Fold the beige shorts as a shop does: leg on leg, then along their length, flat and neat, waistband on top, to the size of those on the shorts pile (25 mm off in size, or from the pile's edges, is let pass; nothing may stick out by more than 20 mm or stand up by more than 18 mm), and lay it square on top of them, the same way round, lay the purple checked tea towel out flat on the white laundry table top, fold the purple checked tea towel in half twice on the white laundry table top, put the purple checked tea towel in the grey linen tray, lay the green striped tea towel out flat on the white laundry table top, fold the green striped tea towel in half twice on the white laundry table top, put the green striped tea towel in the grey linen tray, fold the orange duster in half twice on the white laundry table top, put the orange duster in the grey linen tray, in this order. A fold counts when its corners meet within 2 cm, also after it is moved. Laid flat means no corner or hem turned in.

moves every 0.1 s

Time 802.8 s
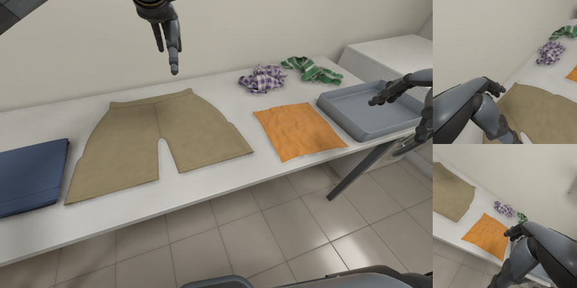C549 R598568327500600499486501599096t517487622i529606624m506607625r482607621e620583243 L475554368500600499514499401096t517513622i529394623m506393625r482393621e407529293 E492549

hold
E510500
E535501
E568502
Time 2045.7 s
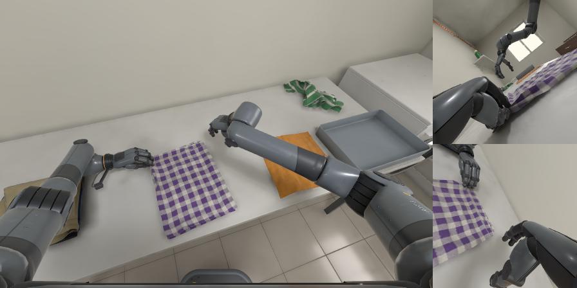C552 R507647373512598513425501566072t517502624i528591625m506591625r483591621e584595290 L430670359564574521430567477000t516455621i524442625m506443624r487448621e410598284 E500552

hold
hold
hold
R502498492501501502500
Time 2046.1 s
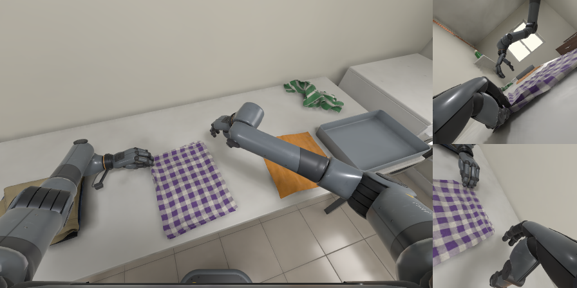C552 R508647373512599513425500567072t517502624i528591625m506591625r483591621e585595289 L430670359564574521430567477000t516455621i524442625m506443624r487448621e411598284 E500552

R504496484502501504500t500499500i500501500m500501500r500501500
R507496475503501507500
R508495470504502509500i500501500r500501500
R507496467504503509500t500499500i500501500m500501500r500501500
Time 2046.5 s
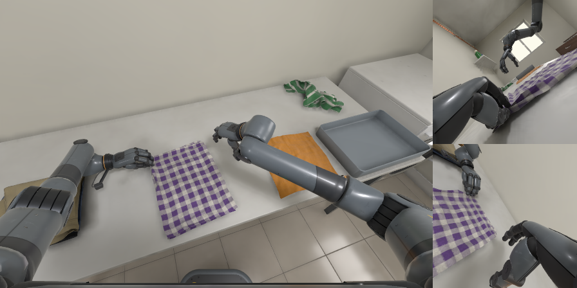C552 R510645362501598518428489568073t516502624i528592625m506592625r483592621e593599279 L430670359564574521430567477000t516455621i524442625m506443624r487448621e410598284 E500552

R505497467504502509500i500501500r500501500
R504498467504502509500m500501500
R503498467504502510500t500499500i500501500m500501500r500501500
R502500468504502510500
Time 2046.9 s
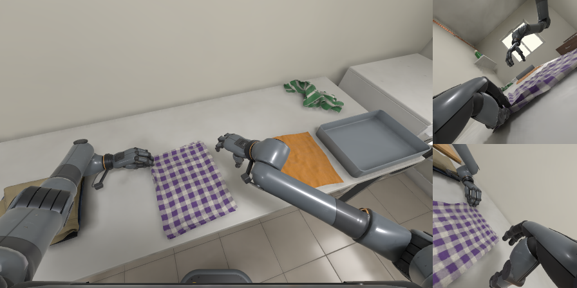C552 R511643347487596524433474569075t516501624i528593625m506593625r483593621e600604262 L430670359564574521430567477000t516455621i524442625m506443624r487448621e411598284 E500552

R501500469504502509500i500501500m500501500r500501500
R500501469504502509500
R499501470504502509500t500499500i500501500m500501500r500501500
R497501469505502509500m500501500
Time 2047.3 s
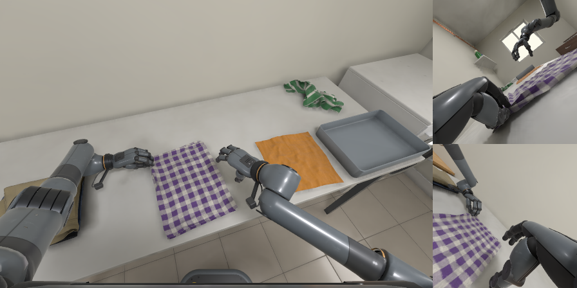C552 R511643334475592531440460569077t516500624i528593625m506594625r483594621e601608242 L430670359564574521430567477000t516455621i524442625m506443624r487448621e410598284 E500552

R496502469506502508500i500501500m500501500r500501500
R493503467506501507500m500501500r500501500
R489504464507501506500t501499500i500501500m500501500r500501500
R485505463508501506500m500501500r500501500
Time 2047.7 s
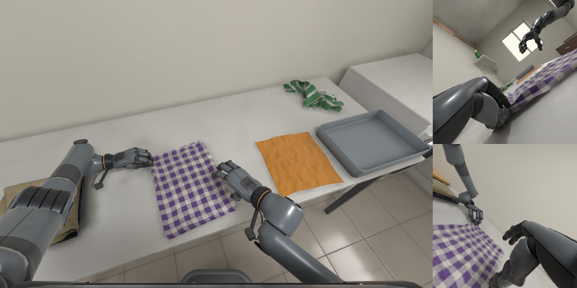C552 R507644319467585541446447566079t517499624i528594625m506595625r483595621e594611219 L430670359564574521430567477000t516455621i524442625m506443624r487448621e410598284 E500552

R483507462508501507500i500501500m500501500r500501500
R482508464508500507500t500499500i500501500m500501500r500501500
R483509468507500506500t500499500i500501500m500501500r500501500
R486511473507501506500i500501500m500501500r500501500
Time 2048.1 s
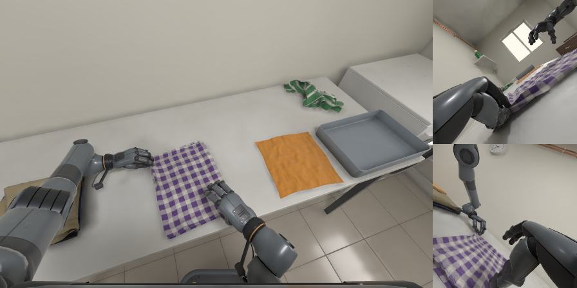C552 R499647305459576551453435559081t517498624i528595625m506596625r483596621e578609196 L430670359564574521430567477000t516455621i524442625m506443624r487448621e411598284 E500552

R489512478507501506500t500499500m500501500r500501500
R493513486506501506500
R496515493505500505500
R498520499503500503500
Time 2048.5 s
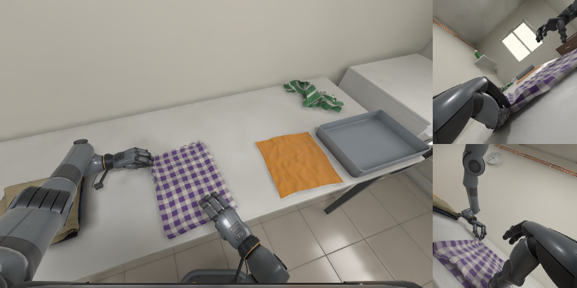C552 R496652300455568558458427554083t517497624i528596625m506596625r483596621e568606188 L430670359564574521430567477000t516455621i524442625m506443624r487448621e411598285 E500552

R500523502
R500520503
R499514503
R499507501
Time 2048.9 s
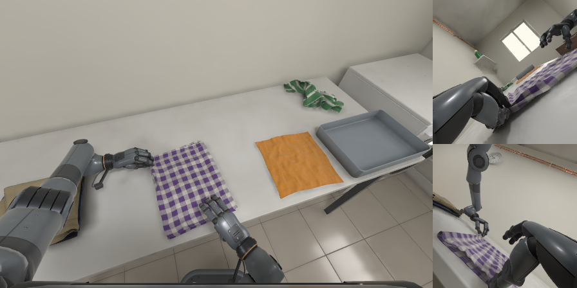C552 R495661301454567558459426553083t517497624i528596625m506596625r483596621e565609191 L430670359564574521430567477000t516455621i524442625m506443624r487448621e411598284 E500552

R500502500
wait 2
R499501501
R498502501
R497503501
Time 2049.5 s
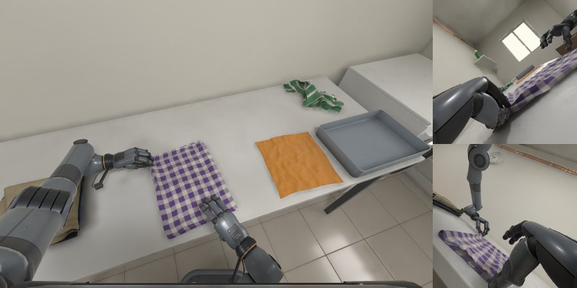C552 R495661301454567558459426553083t517497624i528596625m506596625r483596621e564610192 L430670359564574521430567477000t516455621i524442625m506443624r487448621e410598284 E500552

R497504502
R497504502
R497503502500500499500
R496502503
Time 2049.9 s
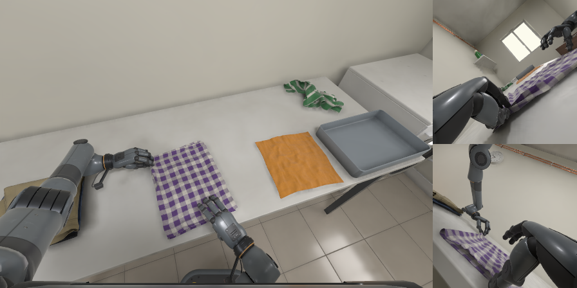C552 R494663302454567558459426553083t517497624i528596625m506596625r483596621e563611193 L430670359564574521430567477000t516455621i524442625m506443624r487448621e410598284 E500552

R496502503
R497501503
R498500504
R497500504
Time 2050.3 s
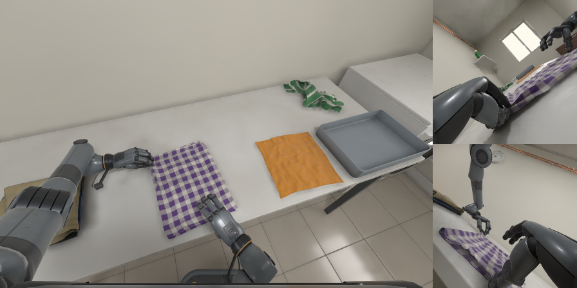C552 R492663303455567558458426553083t517497624i528596625m506596625r483596621e562612194 L430670359564574521430567477000t516455621i524442625m506443624r487448621e410598284 E500552

R497500504
R497500504
R497500505
R497500505
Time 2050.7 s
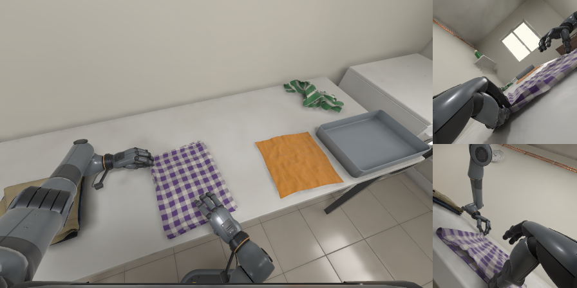C552 R491664305455567558458426553083t517497624i528596625m506596625r483596621e561613196 L430670359564574521430567477000t516455621i524442625m506443624r487448621e410598284 E500552

R498500505
R498500505
R498500504
R498500503
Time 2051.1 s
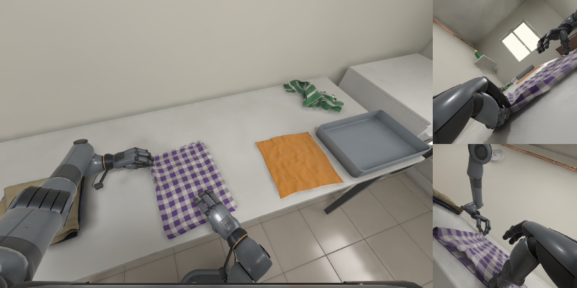C552 R490664308455567558458426553083t517497624i528596625m506596625r483596621e560614198 L430670359564574521430567477000t516455621i524442625m506443624r487448621e410598284 E500552

R499500503
hold
hold
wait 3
R500502500
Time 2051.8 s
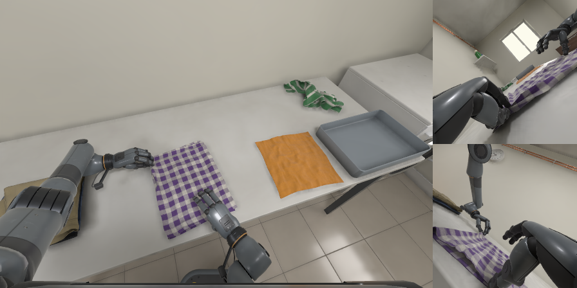C552 R490664308455567558458426553082t517497624i528596625m506596625r483596621e560614198 L430670359564574521430567477000t516455621i524442625m506443624r487448621e410598284 E500552

R500503500
R500504500
hold
Rt500497499
hold
Rt500496499
hold
R500503500t500495500
hold
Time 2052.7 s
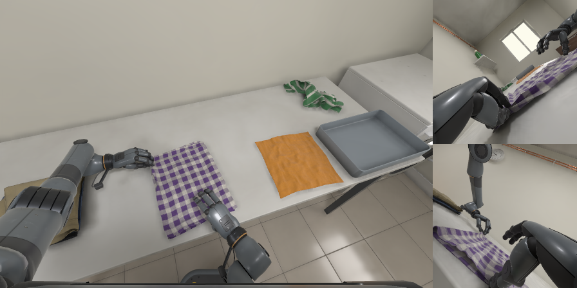C552 R489664308455568558458426553080t517499624i528596625m506596625r483596621e560614198 L430670359564574521430567477000t516455621i524442625m506443624r487448621e410598285 E500552

Rt500494499
hold
Rt500493498
hold
Rt500493499 Lt503483492i499514494m500506497r500499500
Rt500492499 Lt502496498i500505498m500500499r499494500
Lt501512502i501495500m500493501r499487500
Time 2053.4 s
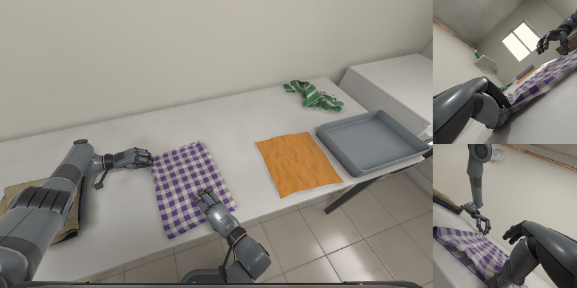C552 R489664308455567558458426553081t517499624i528596625m506596625r483596621e560614199 L430670359564574521430567477000t516455621i524442625m506443624r487446621e410598285 E500552

Lt500518502i501491500m500491500r499490500
Lt501520503i501490500m500491501r499492500
Rt500491498 Lt500511501i501494500m500495500r500495500
R500503500
